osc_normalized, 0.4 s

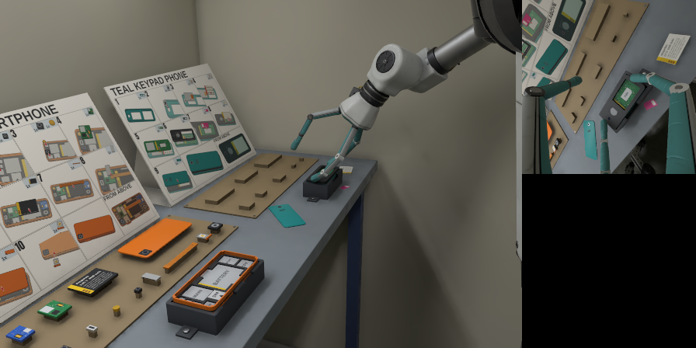R 273 -719 61, 58 -16 -80, -77 22 -60, 111, tips 0 -66 200, 55 20 197, -58 20 197. Base. Camera 204 380 431, 17 -93 -33, -99 -17 -4

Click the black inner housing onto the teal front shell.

[0.000, -0.004, 0.105, 0.000, 0.000, 0.000, -0.24, 0.000, 0.000, 0.000, 0.000, 0.000, 0.000, 0.000, 0.000, 0.000, 0.000, 0.000, 0.000]
